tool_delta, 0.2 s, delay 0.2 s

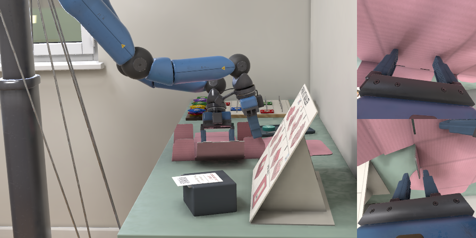R 233 428 1831, 24 97 0, 1 -1 100, 32. L 115 498 1914, 0 91 -42, 100 0 -1, 83. Base. Camera 517, -1 20 98, 100 4 0

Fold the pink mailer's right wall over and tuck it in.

R499503539500500500494 L502498510500500499501 B500500500
